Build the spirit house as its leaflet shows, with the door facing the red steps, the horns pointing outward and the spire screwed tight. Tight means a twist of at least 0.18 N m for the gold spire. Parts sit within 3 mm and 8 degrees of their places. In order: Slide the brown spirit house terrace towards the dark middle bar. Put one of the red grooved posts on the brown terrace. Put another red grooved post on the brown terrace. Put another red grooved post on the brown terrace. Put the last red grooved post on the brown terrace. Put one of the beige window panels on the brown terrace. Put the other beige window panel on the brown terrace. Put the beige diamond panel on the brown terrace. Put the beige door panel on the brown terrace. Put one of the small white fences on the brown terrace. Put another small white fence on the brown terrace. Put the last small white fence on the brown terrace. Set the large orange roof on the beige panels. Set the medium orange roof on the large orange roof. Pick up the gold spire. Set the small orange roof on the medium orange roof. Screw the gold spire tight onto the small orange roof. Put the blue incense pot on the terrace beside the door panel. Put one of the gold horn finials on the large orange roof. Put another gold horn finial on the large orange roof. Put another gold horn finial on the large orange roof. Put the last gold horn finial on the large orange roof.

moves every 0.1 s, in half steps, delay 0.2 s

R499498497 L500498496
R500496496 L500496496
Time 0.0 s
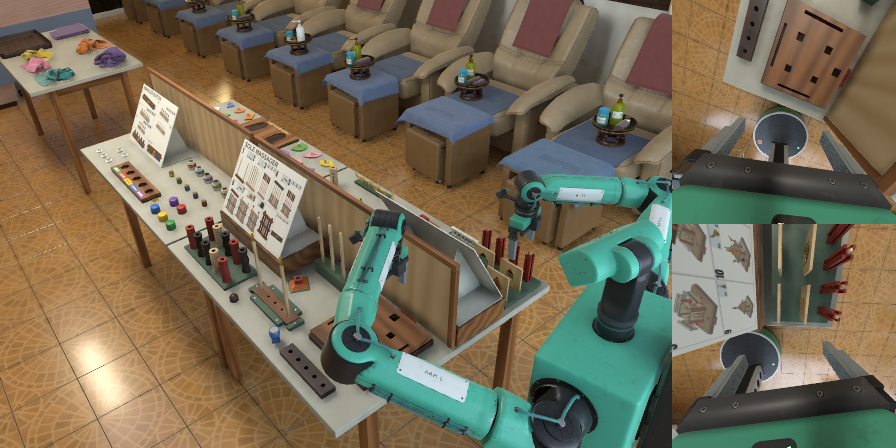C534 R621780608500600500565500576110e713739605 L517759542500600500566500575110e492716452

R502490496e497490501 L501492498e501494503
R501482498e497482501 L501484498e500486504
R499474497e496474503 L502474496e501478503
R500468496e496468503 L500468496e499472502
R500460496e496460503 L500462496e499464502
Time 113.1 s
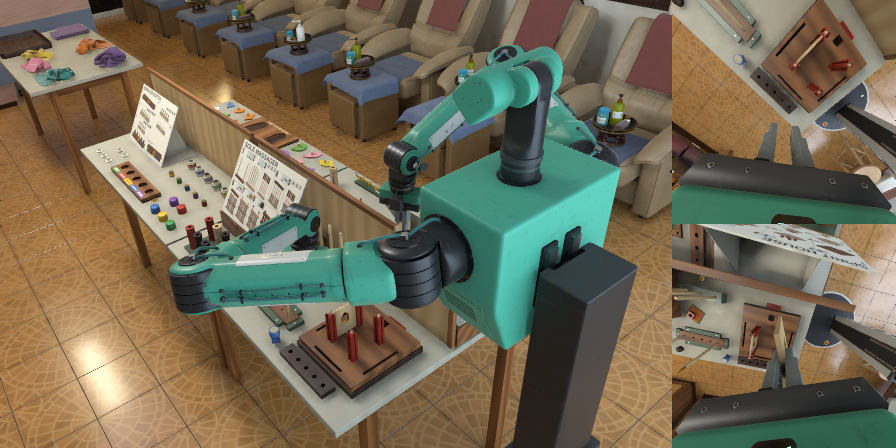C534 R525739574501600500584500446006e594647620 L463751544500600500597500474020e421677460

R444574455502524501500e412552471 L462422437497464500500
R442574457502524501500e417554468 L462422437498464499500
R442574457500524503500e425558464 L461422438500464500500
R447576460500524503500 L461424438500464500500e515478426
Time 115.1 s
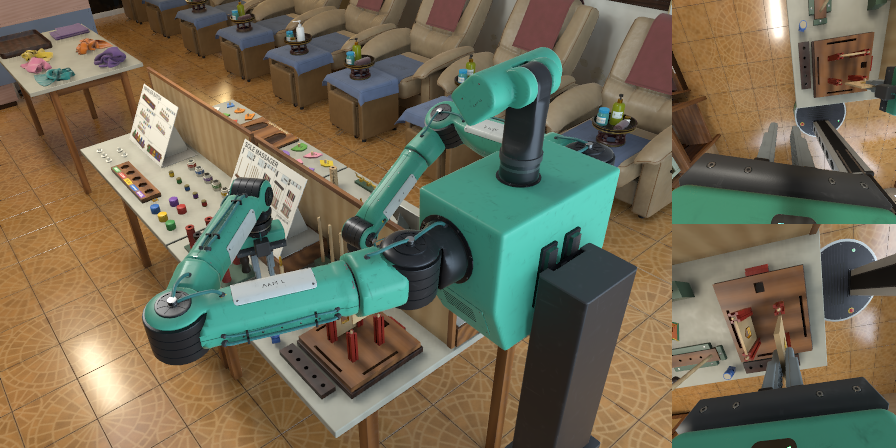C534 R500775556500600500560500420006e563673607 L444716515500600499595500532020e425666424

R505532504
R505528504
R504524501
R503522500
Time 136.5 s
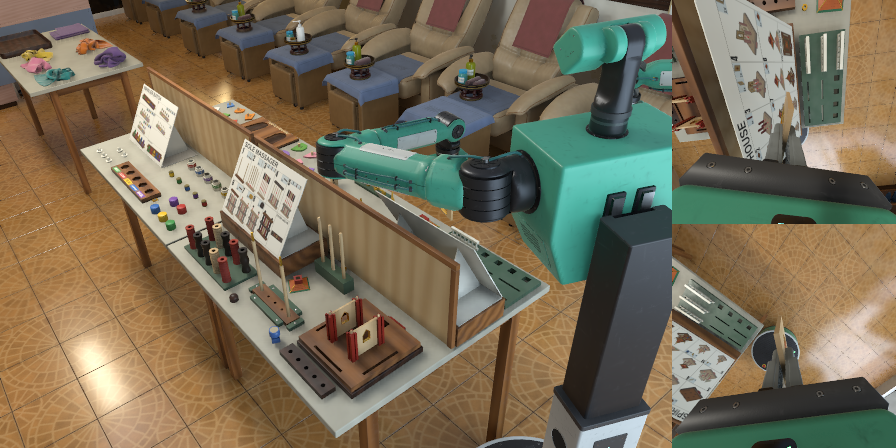C534 R692716642499600500600501493005e772652594 L562733626501600501596499529006e484672572

L408450449500520500500
L403464444500522500500
L401474443499522502500e458486398
L401478443498522501500e463488395
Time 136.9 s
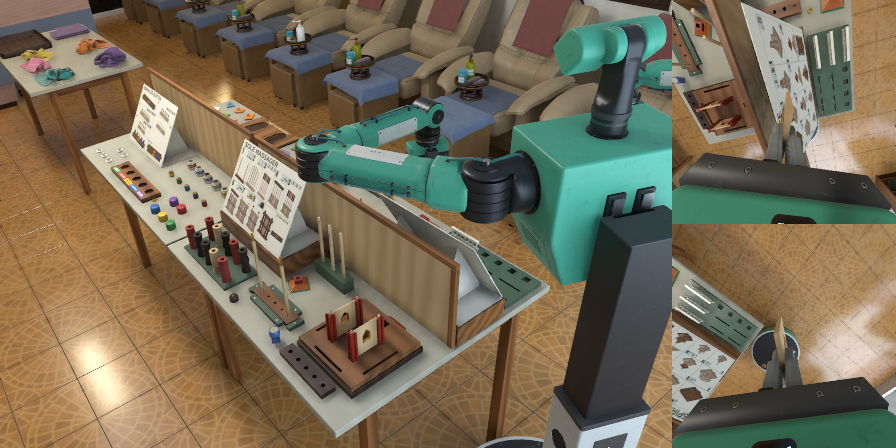C534 R692716642499600500600501493005e772652594 L543722616501600501599499514006e473667553

L403480444498522499500e470496393
L408482447500520500500e478496395
L427486456499516502500
L450488470499510502500
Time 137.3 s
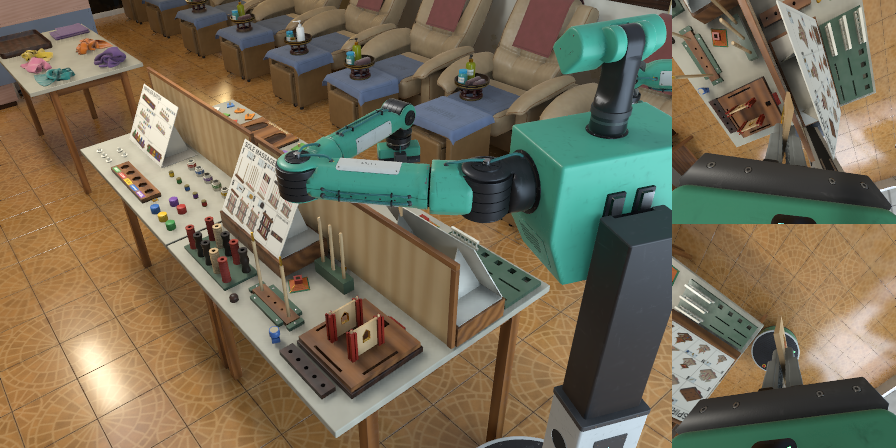C534 R692716642499600500600501493005e772652594 L525718606501600500600499500006e466665529

L475494485
L493498496500502500500
hold
L502498499
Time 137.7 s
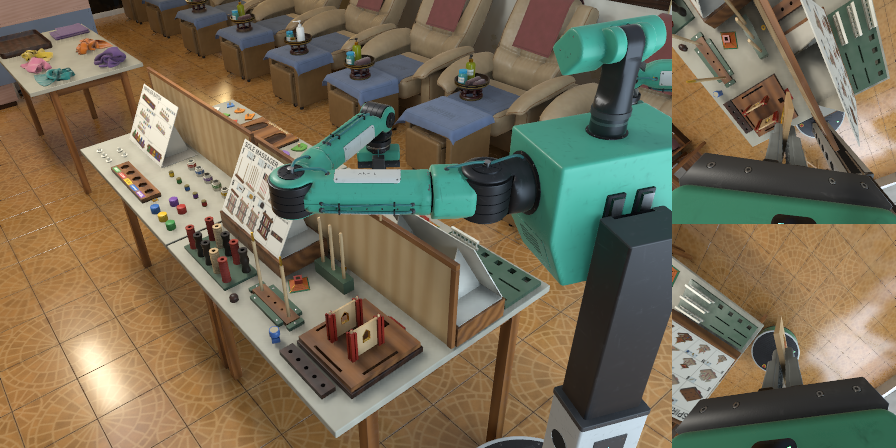C534 R691716642499600500600501493005e771652594 L515716601501600500600499493006e466665521

hold
hold
L501498496
L503498497
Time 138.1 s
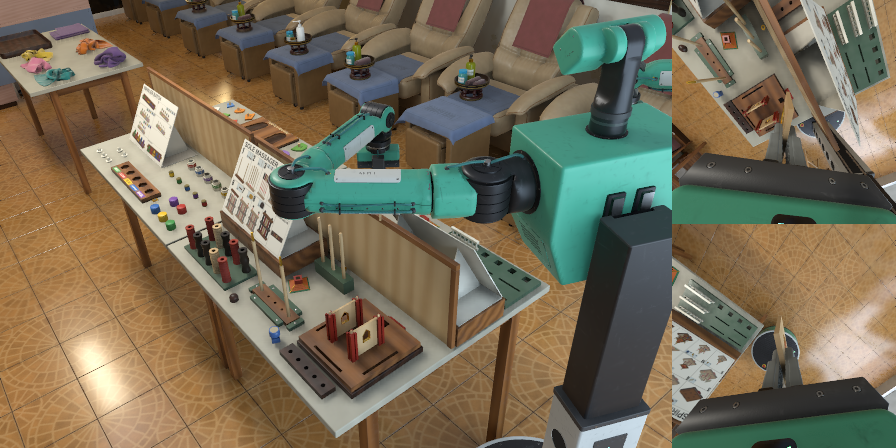C534 R692716642499600500600501493005e771652594 L516716601501600500600499493006e466665521

hold
hold
hold
hold
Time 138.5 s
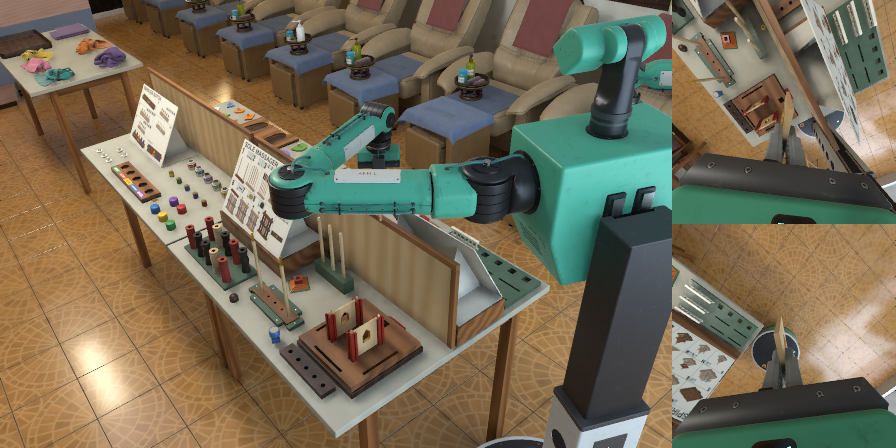C534 R692716642499600500600501493005e771652594 L516716601501600500600499493006e466665522

B499505508
B498513521
B496522536
B494531548
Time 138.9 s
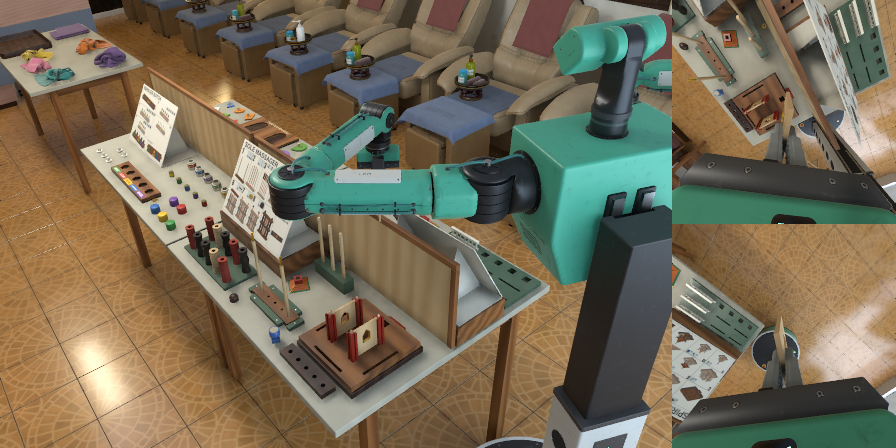C534 R687717644499600500600501496005e767652597 L513716597500600500600500496006e463665516

B493538560
R492494493501500498500 B492543568
B490545573
B490546574
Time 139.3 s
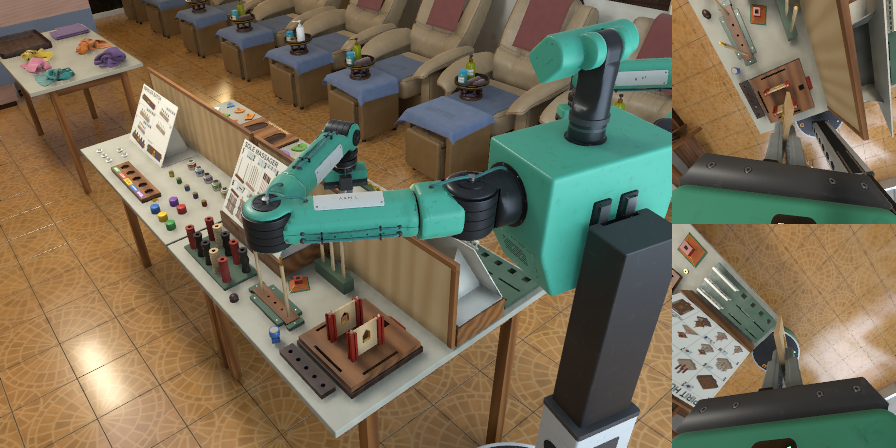C534 R648716644500600500599500513005e736651612 L484717569501600500599499513006e451665480

B491544572
B492541566
B492536557
B494528546
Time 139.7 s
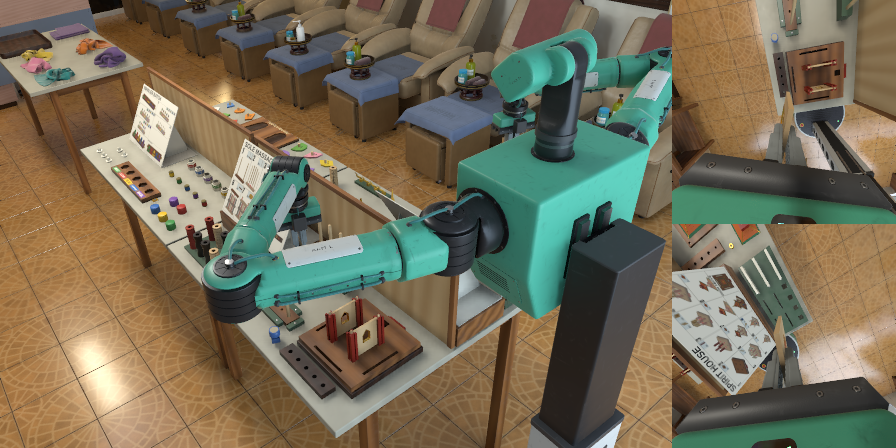C534 R599716634500600500594500535005e696652623 L456716523501600501594499535006e444665435

L506496502499500502500 B496520533
L509496505 B499510517
hold
hold
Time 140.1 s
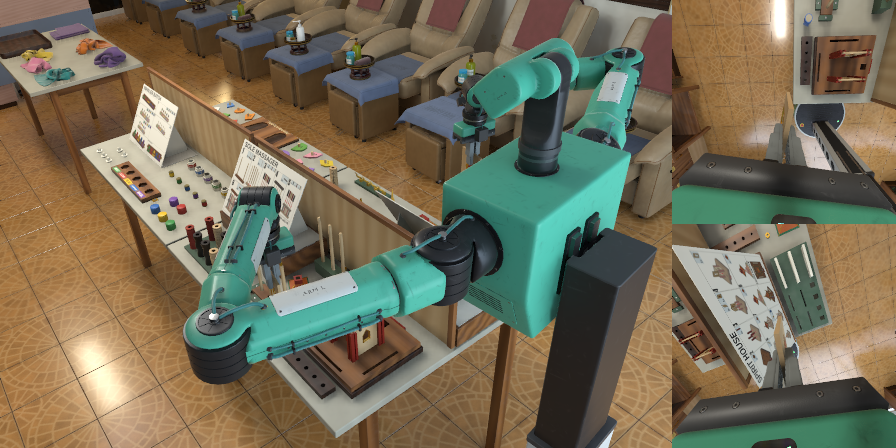C534 R582716628500600500590500543005e676652625 L449717506501600501590499543006e444665414

hold
hold
hold
hold
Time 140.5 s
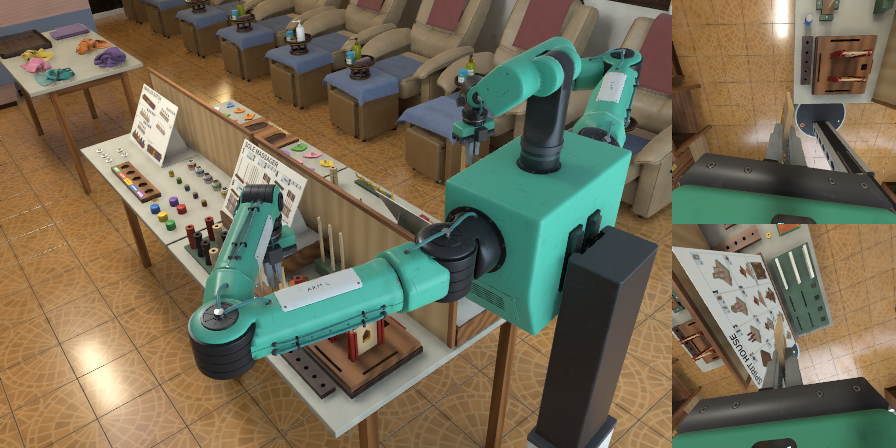C534 R584717630500600499591501542005e676652626 L450716508500600500590500543006e444665414

hold
R503500500
hold
hold
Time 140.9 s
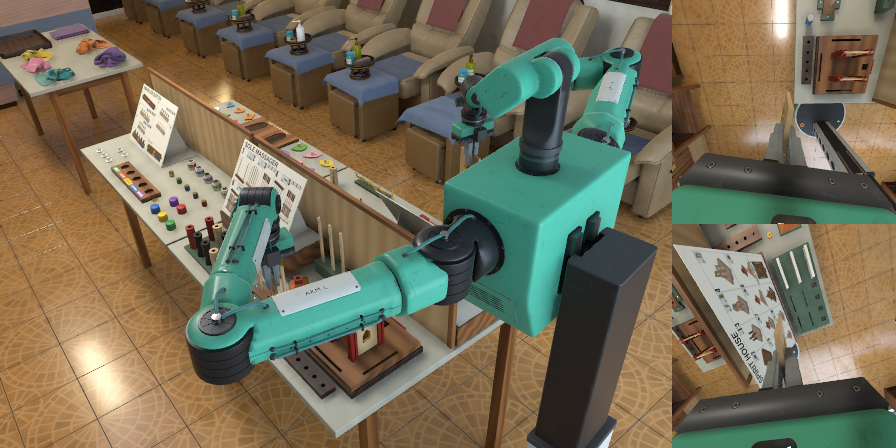C534 R583716629500600500591500542005e676652626 L449716507500600500590500543006e444665413

R483502483
R460504467500498500500
R435508452500496500500
R418512441500494500500e403466535
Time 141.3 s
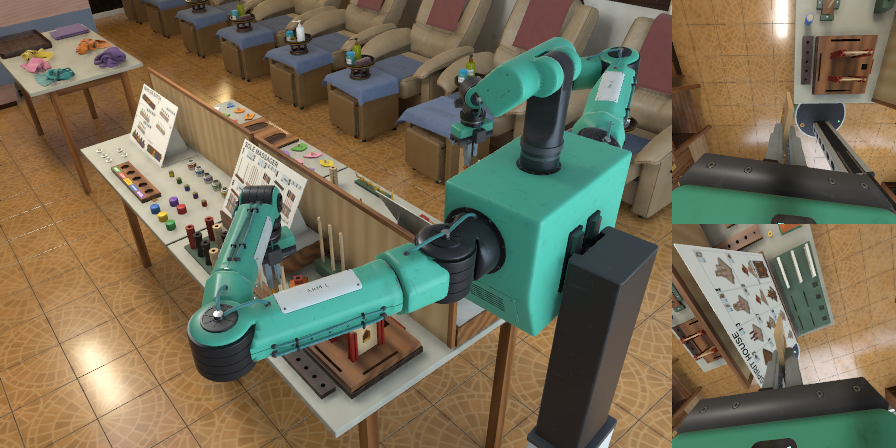C534 R578717625500600500590500543005e672650628 L450716507500600500590500543006e444665414

R411516437500494500500e386462532
R411516437501494501500
R412514435500496503500
R414514434499496501500
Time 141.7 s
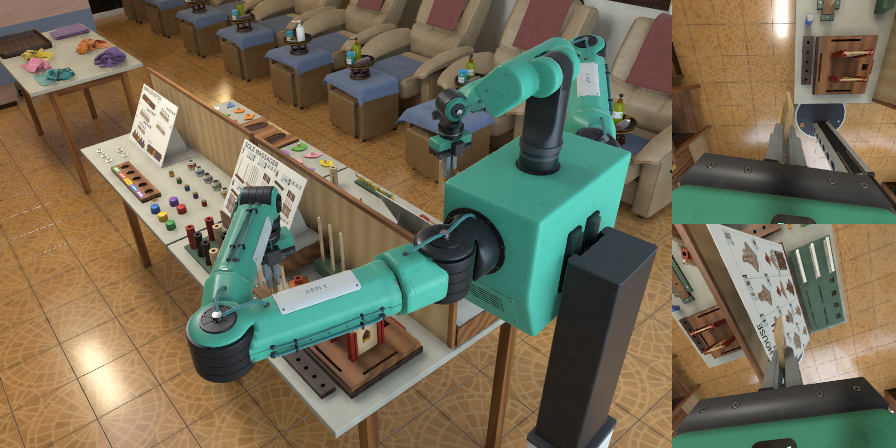C534 R561720614501600500589499547005e649643634 L449717507500600500590500543006e444666414

R414520434499494501500e376490508
R414526437e377496501
R415534441500496503500e378508494
R420542442500494503500e381520488
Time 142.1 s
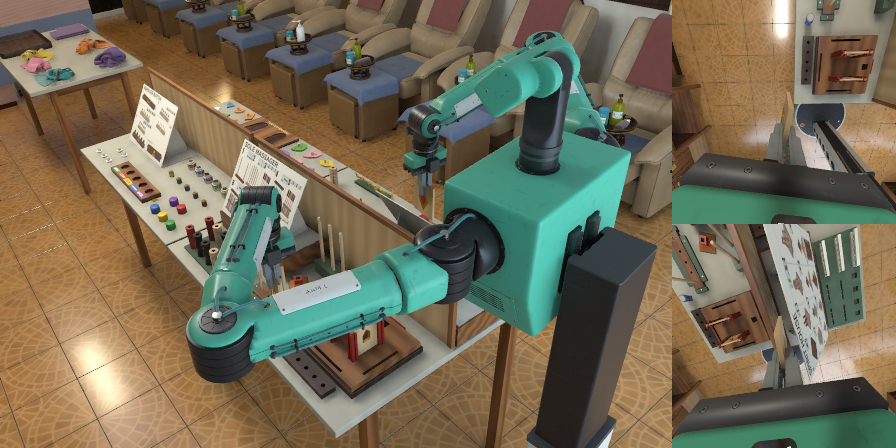C534 R542725600501600500587500549005e623641636 L450716507500600500590500543006e444665413

R424552444e385526484
R427556446500496500500
R427558449500496500500
R427558449500496503500
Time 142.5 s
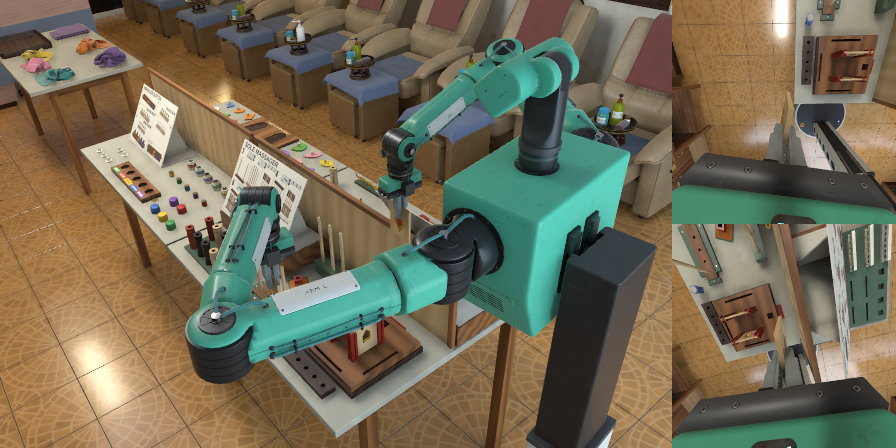C534 R523737586501600500585499553005e599645633 L449716507500600500590500543006e444665413

R428560448500496503500
R428560448500496503500
R427558449501496501500e411544454
R427558449501496501500e414544448
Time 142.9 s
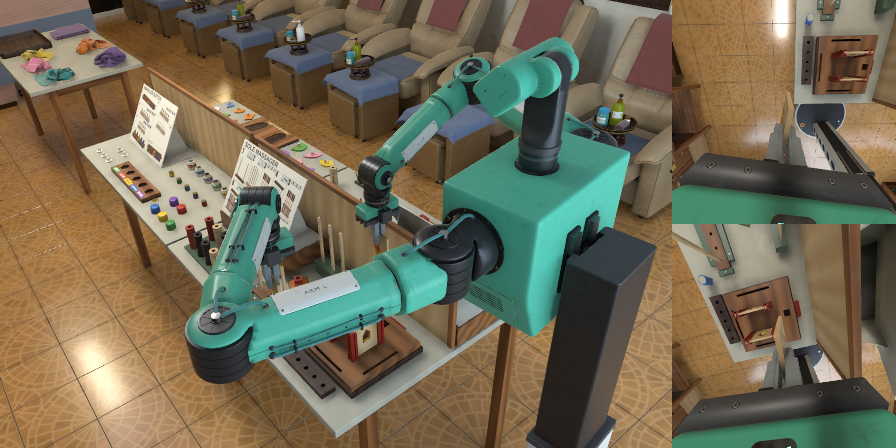C534 R507750575500600500583500555005e578656626 L449716507500600500590500543006e444665413

R427558449501496501500
R427558449500494503500
R433564452
R441566460499496501500
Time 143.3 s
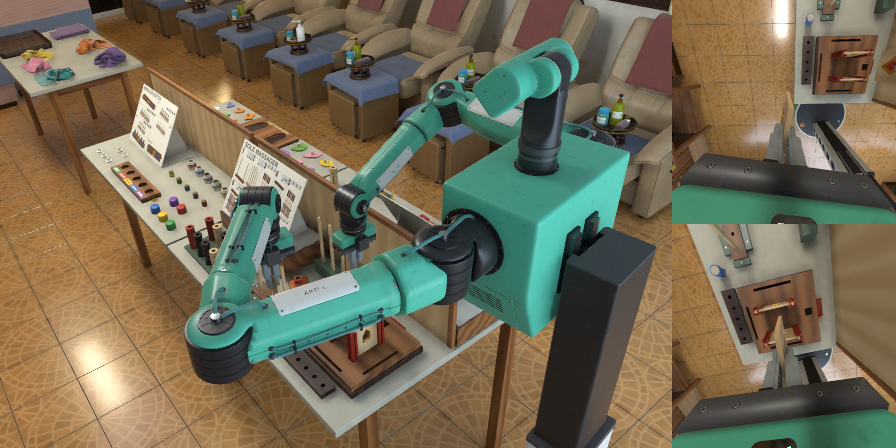C534 R492762565500600500581500558005e561666614 L449717507500600500590500543006e444665413

R463558475
R483544489
R497524500501500501500
R504506501501500501500
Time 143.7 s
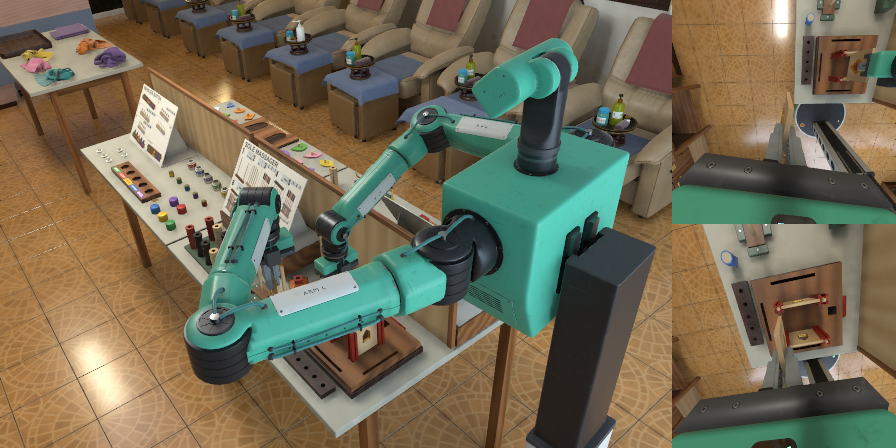C534 R483774558500600499580500559005e553677605 L449717507500600500590500543006e444665414

R504498501
hold
hold
hold
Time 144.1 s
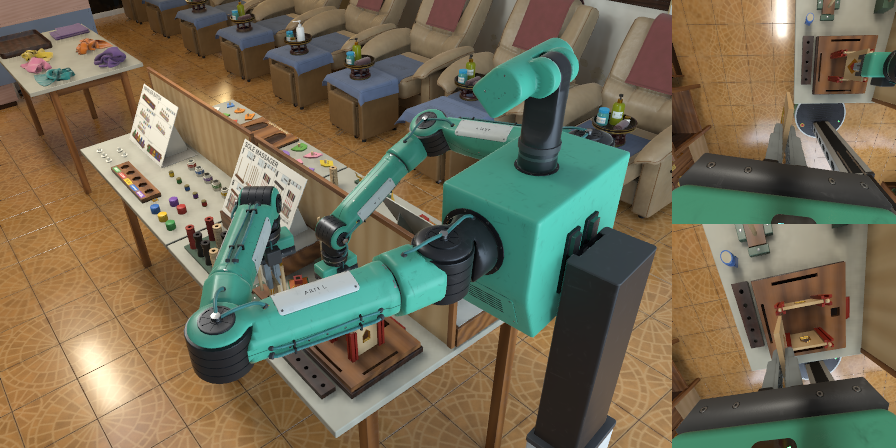C534 R483775558500600500580500559005e552677605 L449716507500600500590500543006e444665414

R503498503
hold
hold
hold
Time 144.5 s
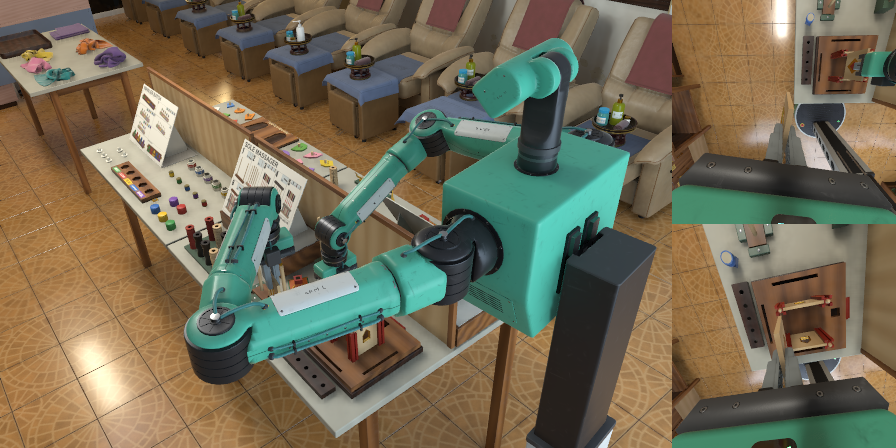C534 R483775559500600500580500560005e552677605 L449717507500600500590500543006e444665414

hold
R503512500
R504528501499498499500
R506532500
R504528501
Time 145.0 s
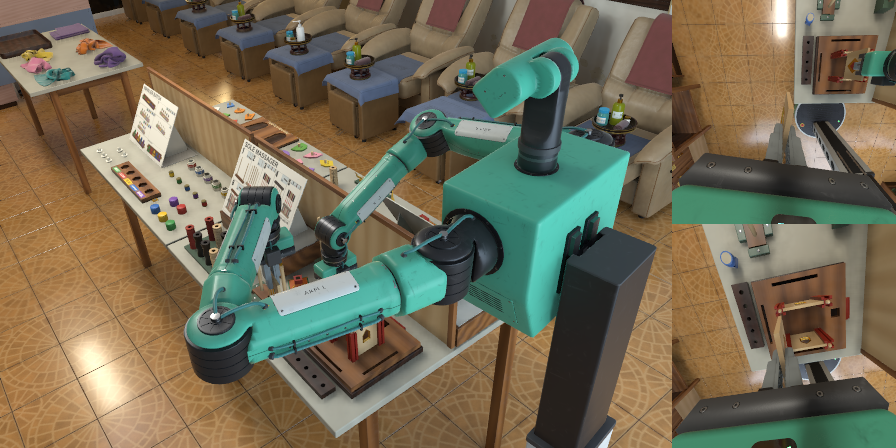C534 R483777559500600500580500560005e552679604 L449716507500600500590500543006e444665414

R503524500
R504524498
R504530498
R503542500
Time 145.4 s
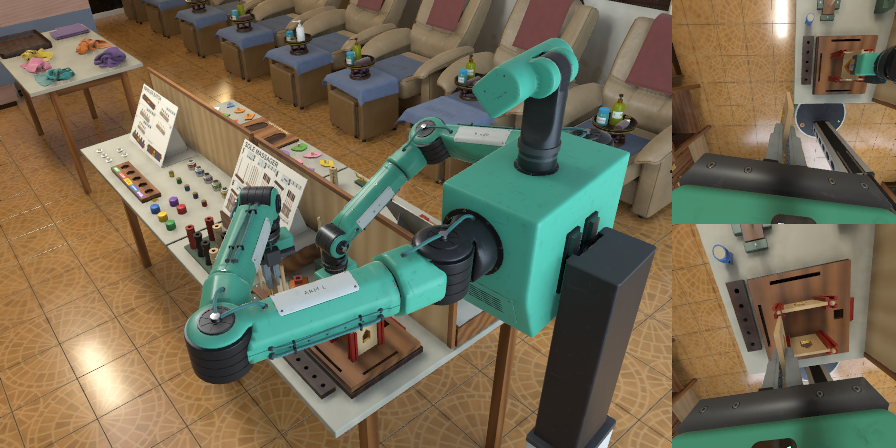C534 R483784559501600499580500560005e552684603 L449716507500600500590500543006e444665414

R503552500
R503554500
R504554501
R504554501
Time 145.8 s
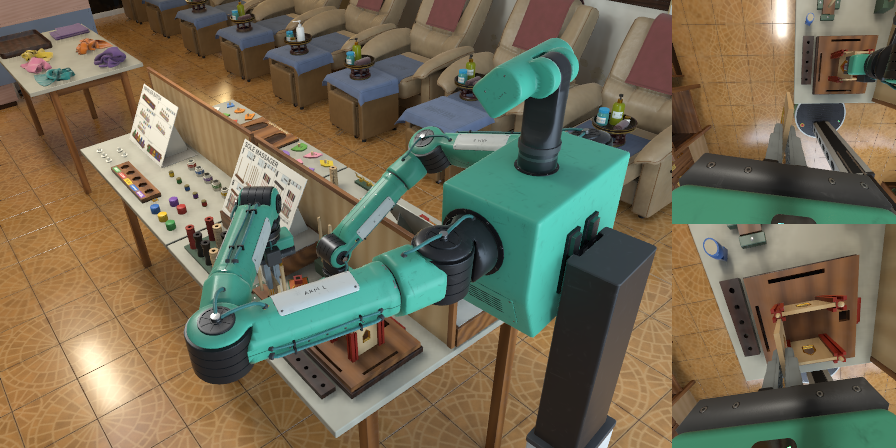C534 R483795559501600499580500560005e551691600 L449716507500600500590500543006e444665414

R504552498
R504546498
R504534498
R503522500
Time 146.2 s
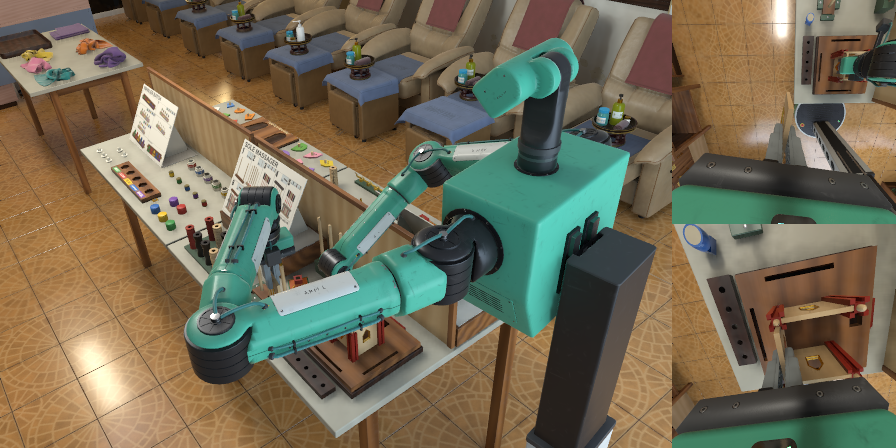C534 R483805559501600499580500560005e552699596 L449716507500600500590500543006e444665414

R503512500
hold
hold
hold
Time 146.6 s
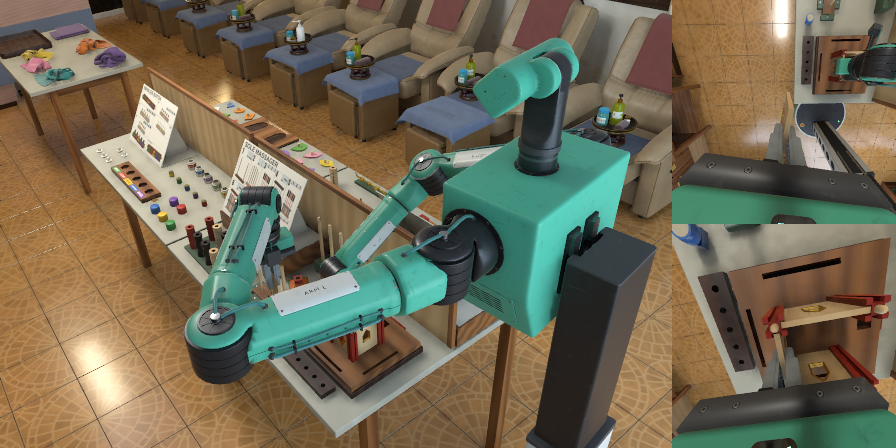C534 R483809558501600499580500560005e551701594 L450716507500600500590500543006e444665414

R501498501
hold
hold
hold
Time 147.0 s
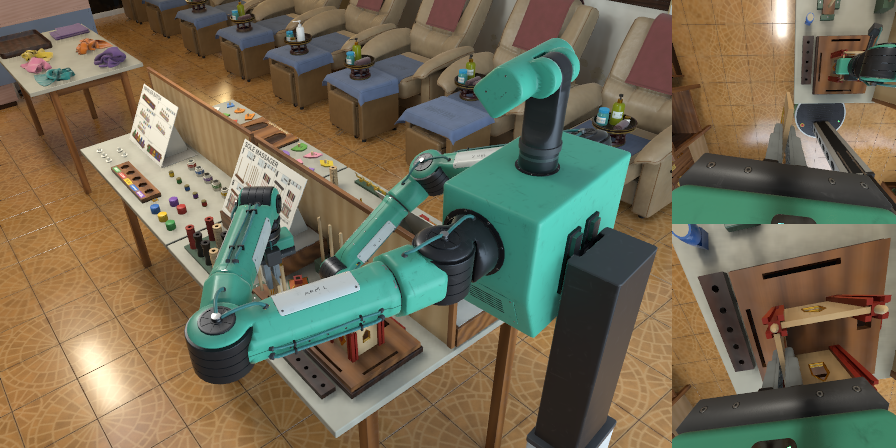C534 R483809559501600499580500560005e551701595 L449717507500600500590500543006e444666414

hold
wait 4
R503498500500500500515
hold
hold
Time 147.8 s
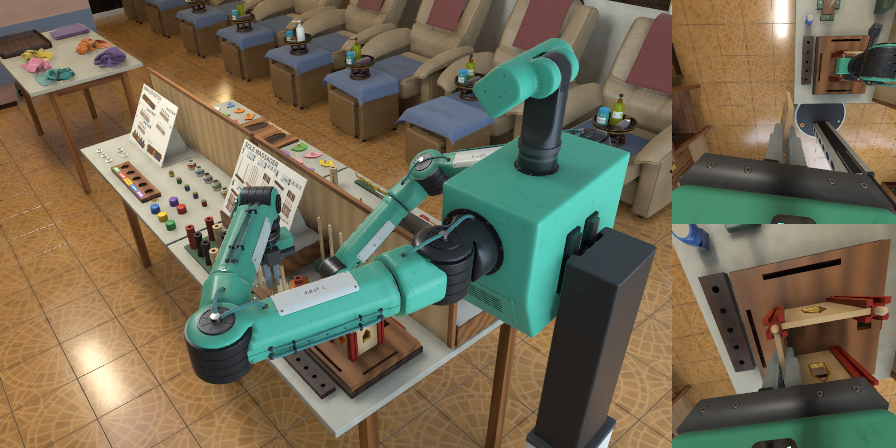C534 R483809559501600499580500560005e551701595 L449716507500600500590500543006e444665414

hold
R504486498
R504468498
R506440503 L511504508
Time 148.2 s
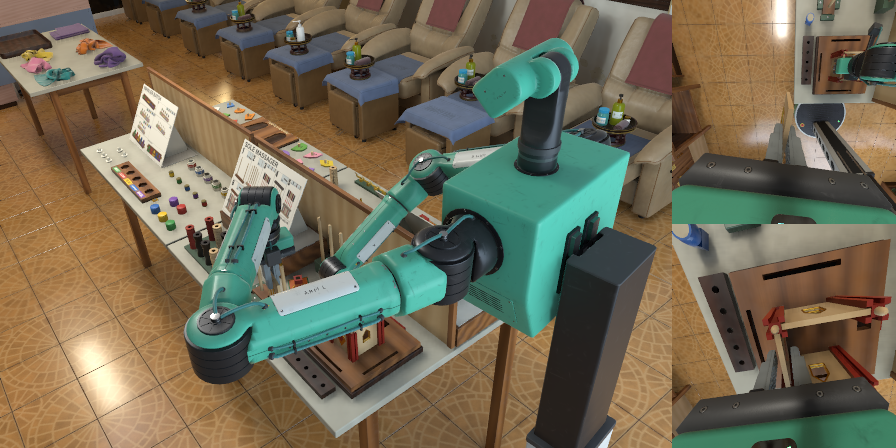C534 R483809559501600499580500560020e551701595 L449716507500600500590500543006e444665414

R511414505 L523516522500498500500
R526404516 L538530544500496500500
R546412530500502500500 L552544564500494500500
R563424544500504500500 L560552574500494500500
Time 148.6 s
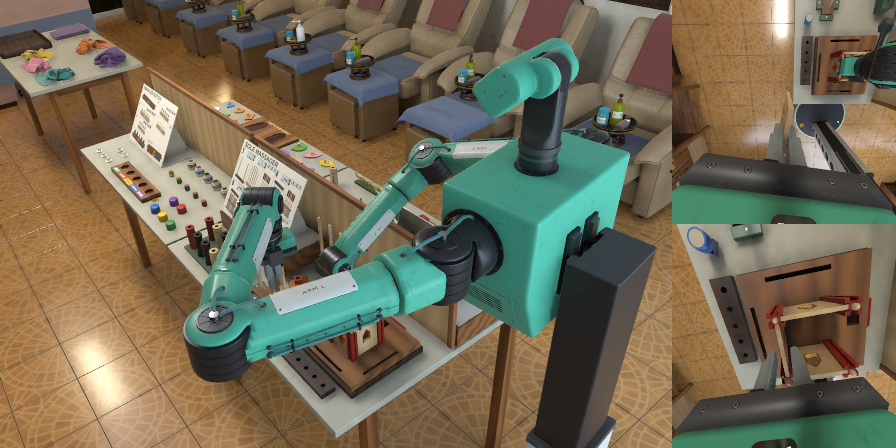C534 R484795559500600500580500560020e553689603 L452719510501600500590499544006e442666419

R573432551499506499500 L564554575500494500500
R577436552 L565554574501494501500e481522598
R579438551500504500500 L562554574501494501500e485522599
R579438548500504500500 L561554572501494501500e491524602
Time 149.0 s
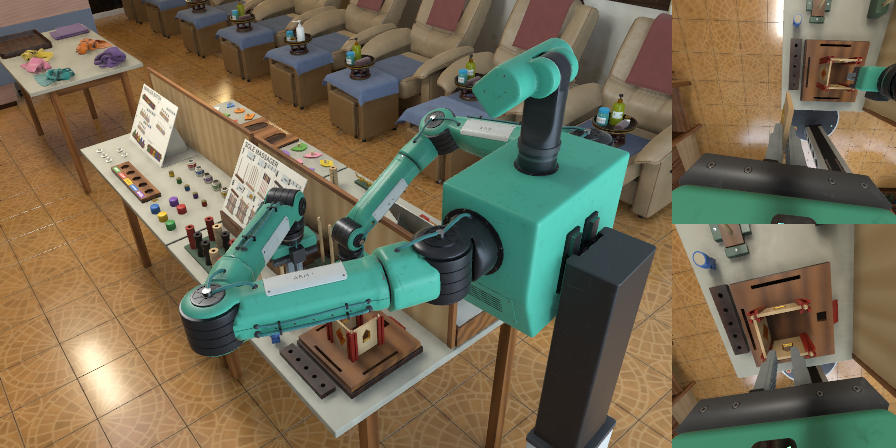C534 R499778570500600499582500558020e565676617 L466732528500600500588500548006e437671439

R580440549500506500500 L562554574500494500500
R579438551e577446544 L562554574500494500500
R577438552499504499500 L561554575500494500500
R577438552499504499500 L562556574501494501500
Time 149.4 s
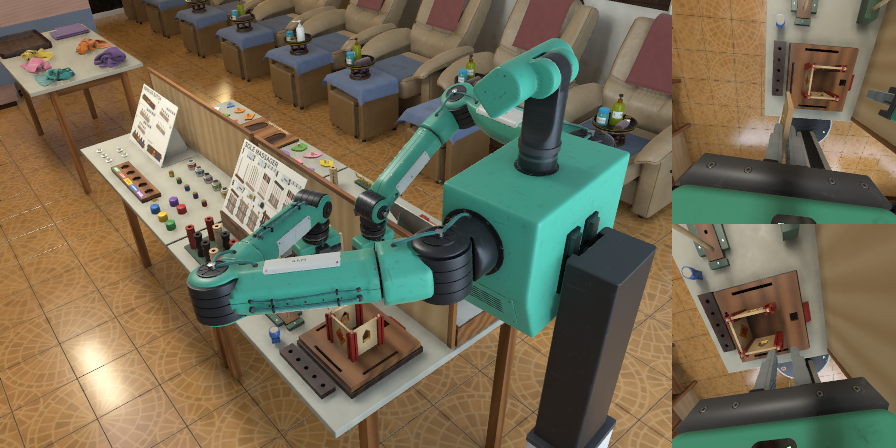C534 R513767579499600499583501555020e582664628 L476743542500600499586500552006e436677462

R580440552500506497500 L562556574503494500500
R580440552501506499500 L562554574503494500500
R579442551 L561554572500492500500
R580444552500504500500e604464513 L559556571500492500500e540540591
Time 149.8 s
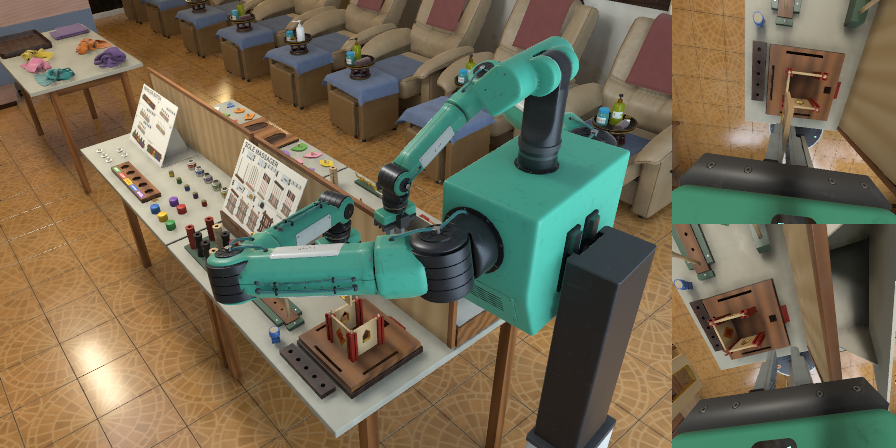C534 R529754591500600499585501552020e602654636 L489755558500600500583500556006e441686482

R580446552499504499500 L554562568501494501500e543540580
R580446552500504497500 L542560551501496501500e539538560
R579446551501506499500 L523550528e526528533
R579446551 L509534508
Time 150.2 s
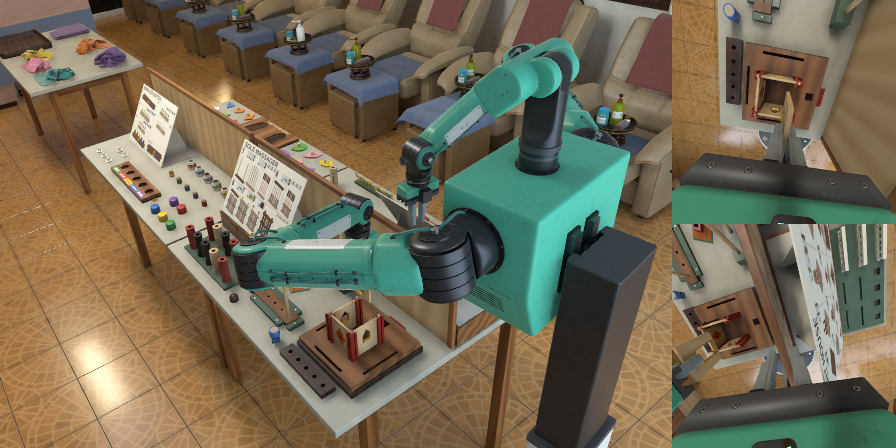C534 R546742602499600499587501550020e626647638 L501768573500600499580501560006e450695500

R579446551501504499500
R579446551501506499500
R579446551
R579446551500504497500e598506470
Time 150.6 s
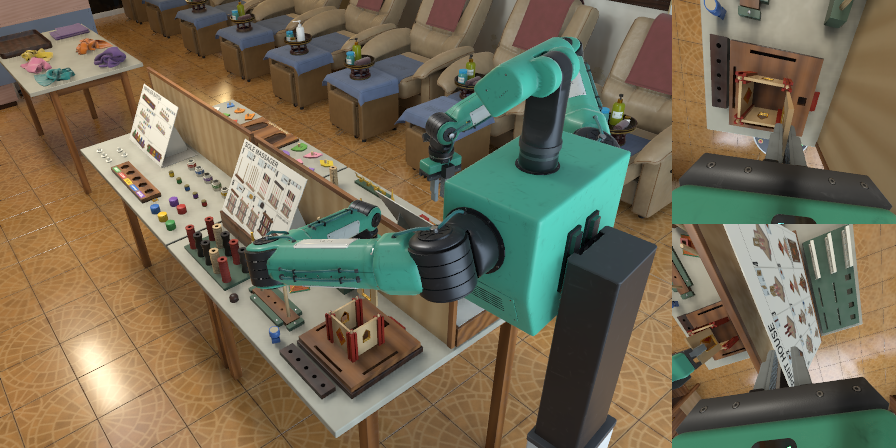C534 R562731614499600500588501547020e652646634 L503774576500600500580501560006e451697501

R577448549500506497500e590512467
R565454542e573514470
R547466532e549512478
R529478519501502499500
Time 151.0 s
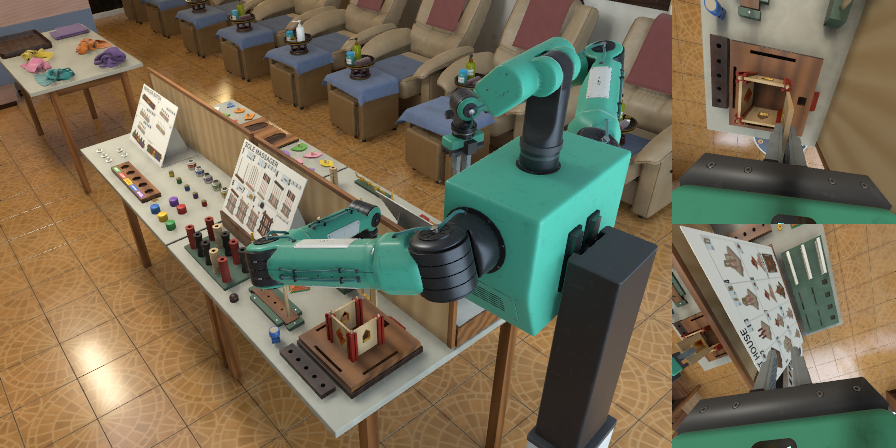C534 R580719626499600499590501543020e673649627 L503774576500600499580501560006e451697501

hold
hold
hold
R500498497500500500500
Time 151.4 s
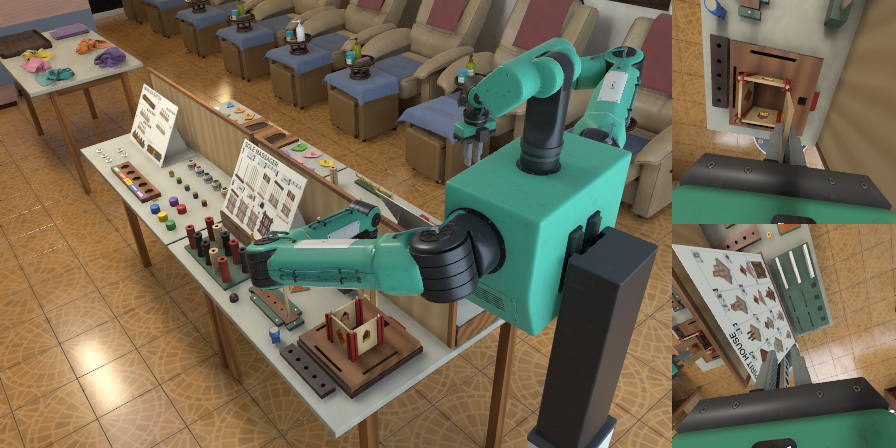C534 R584716629500600500590501543020e677650625 L503774576500600500580501560006e451697501

hold
hold
L498498496
hold
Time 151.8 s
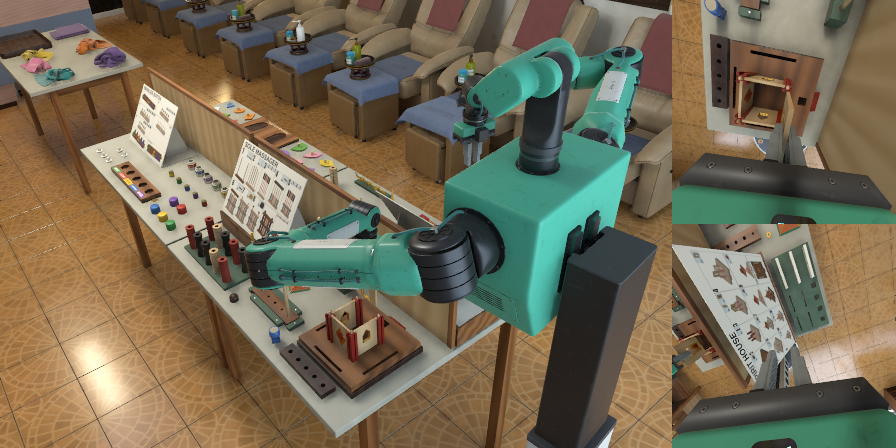C534 R584716629500600500590500543020e677650625 L503774576500600499580501560006e451697501

L498500496
hold
hold
L501512496501500499500
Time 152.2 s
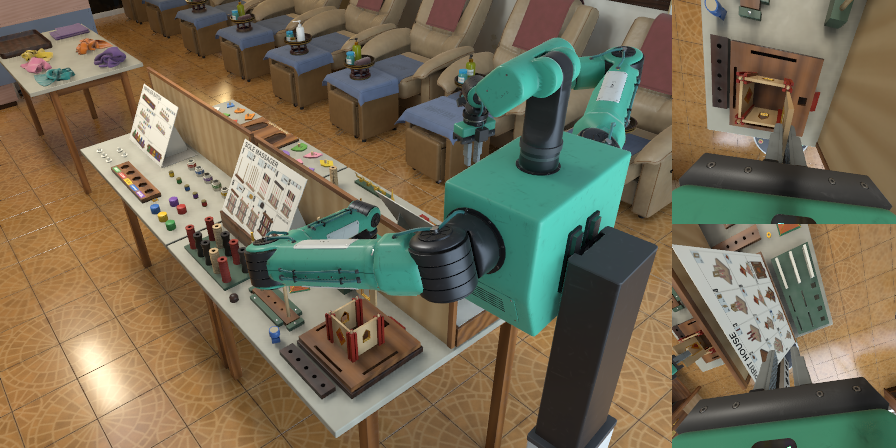C534 R584716629500600500590500543020e677650625 L503774575500600500580501560006e451697501

L501528493
L498532493
L498526496
L500524497
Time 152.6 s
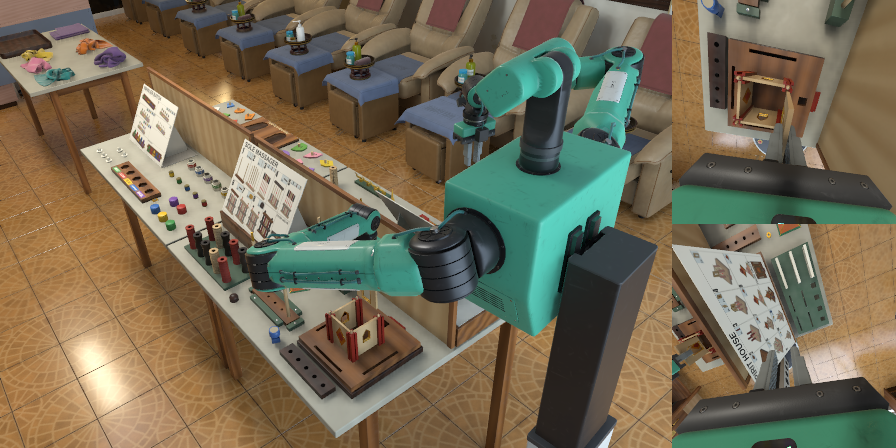C534 R584716629500600500590500543020e677650625 L503779575500600500580500560006e452700500

L501524496
L501532496
L501544496
L500552497
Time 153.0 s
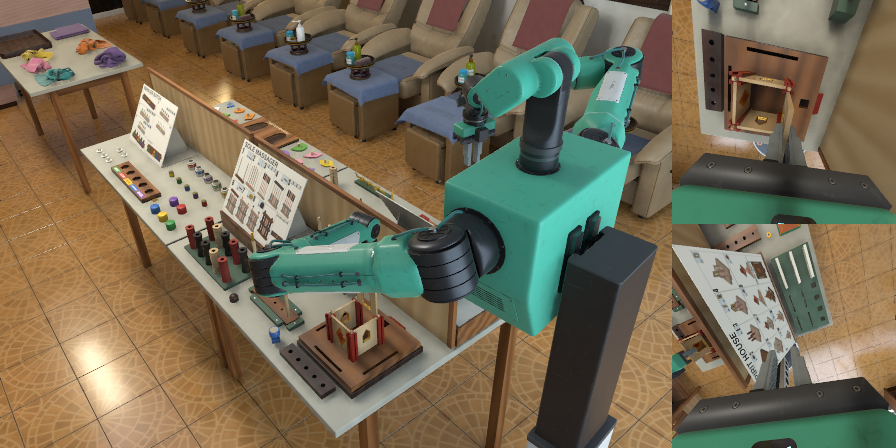C534 R584716629500600500590500543020e677650625 L503785575500600500580500560006e453703500

L500554497e514522505
L500554497
L500554497
L501552496
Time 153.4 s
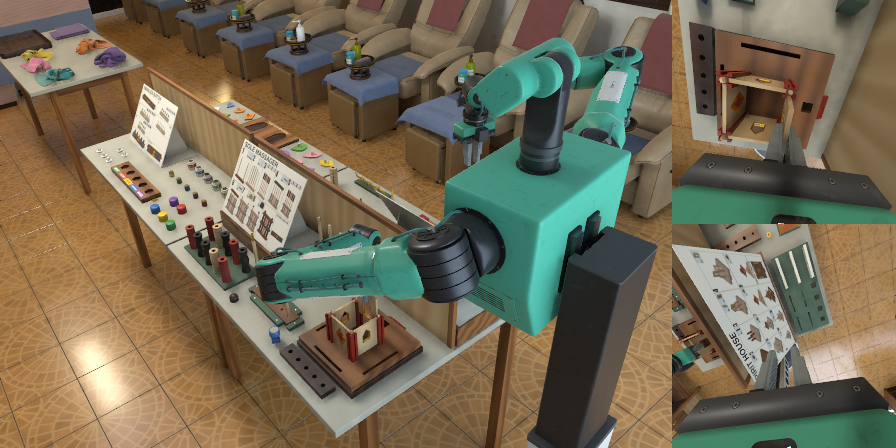C534 R584716629500600500590500543020e677650625 L503796575500600500580500560006e456708501

L500546497
L500534497
L500524497
hold
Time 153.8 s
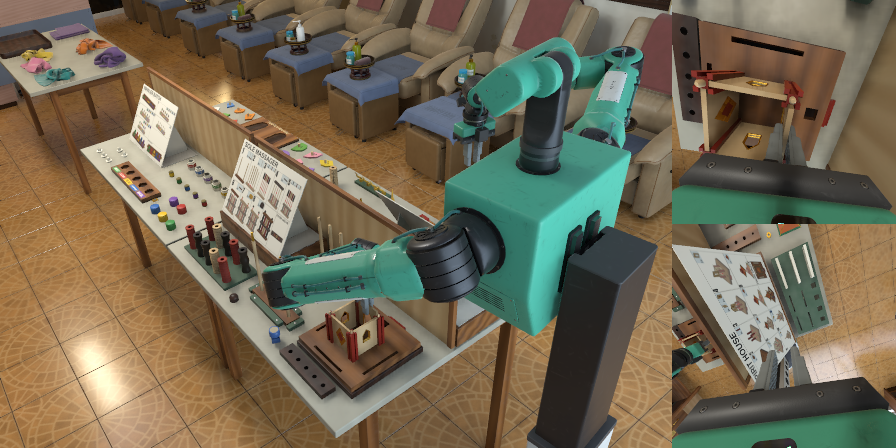C534 R584716629500600500590500543020e677650625 L503807575500600500580500560006e460714501

L498506496
hold
hold
L499498499
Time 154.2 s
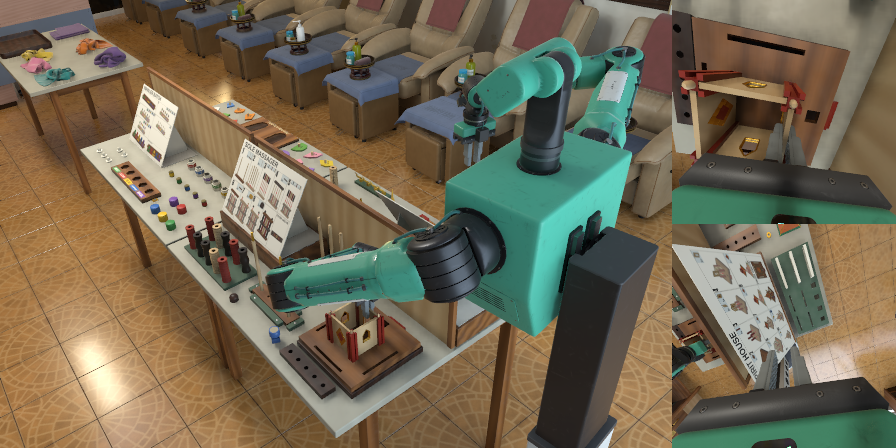C534 R584716629500600500590501543020e677650625 L503808575500600500580500560006e460715501

hold
hold
hold
L501500496500500500514
hold
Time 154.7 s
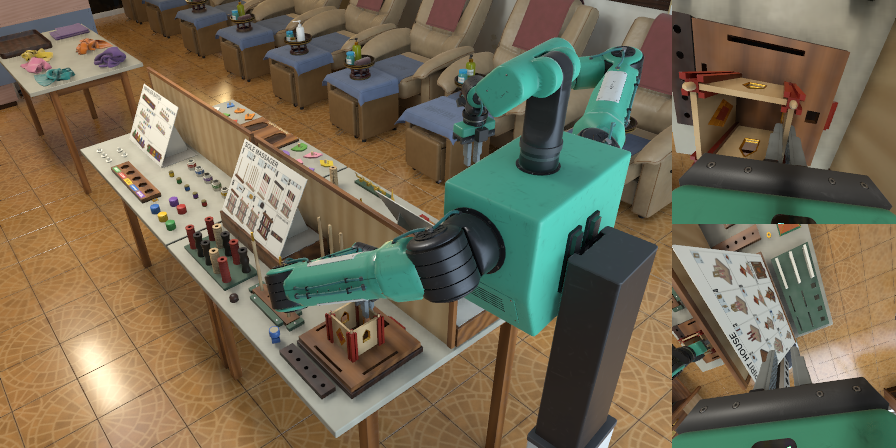C534 R584716629500600500590500543020e677650625 L503808575500600500580500560006e460715501

hold
hold
L500496497
L500482497
L500462497
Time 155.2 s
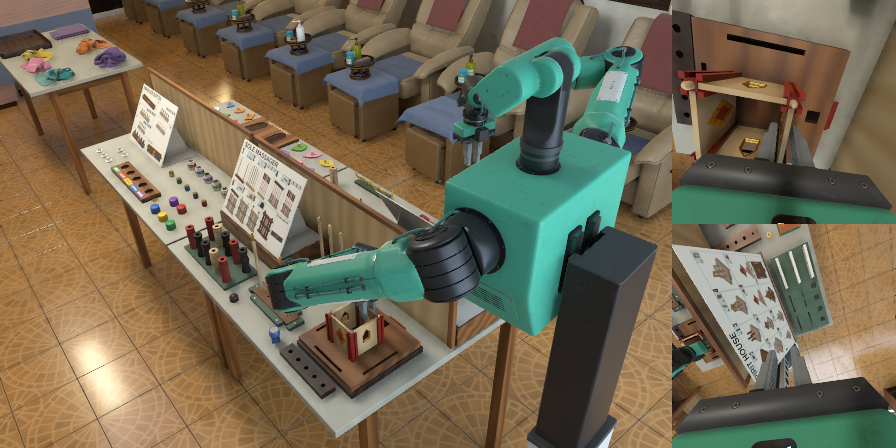C534 R584716629500600500590500543020e677650625 L503808575500600500580500560020e460715501

L496434493
L490408485e466452487
L475402468500504500500e456442471
L462410450500506500500e451444450
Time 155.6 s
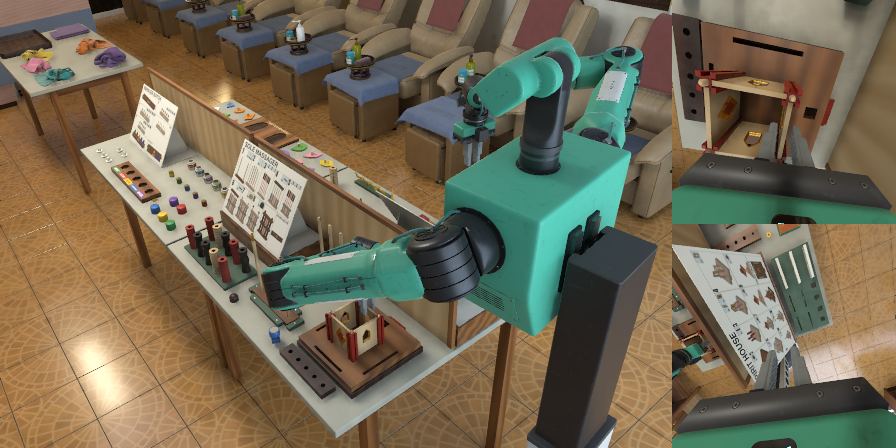C534 R584716629500600500590501543020e677650625 L503798574500600500580500560020e455708499

L452418437499506499500e451448436
L448422430499506499500e453448427
L448426430500506500500e457450423
L448426430500506500500e463450420
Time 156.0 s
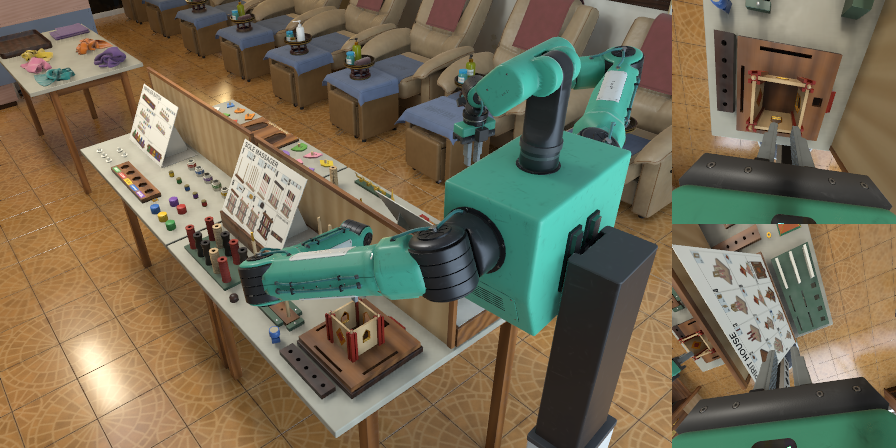C534 R584716629500600500590501543020e677650625 L494779564501600500582499557020e445697486

L448426430499506499500e469450417
L448424430499506499500e474448414
L446424429500506500500
L446426429499506501500
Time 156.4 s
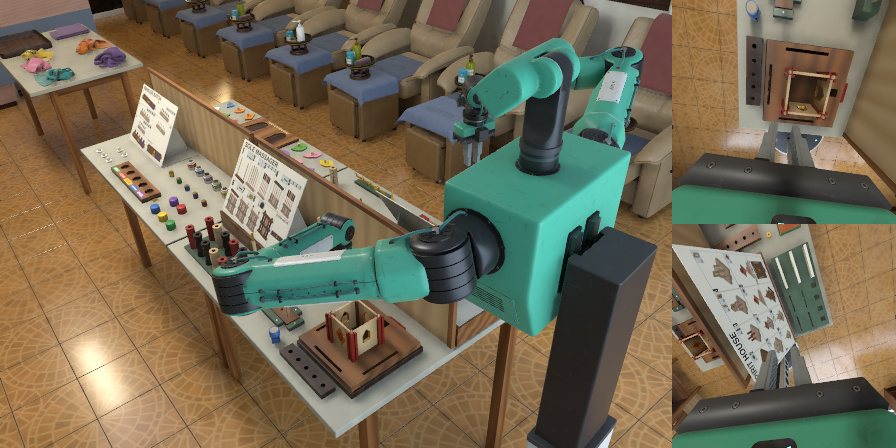C534 R584716629500600500590501543020e677650625 L482761548501600500585499553020e438686467

L448426430
L449426432499504499500
L448426430499506499500
L448426430500506500500
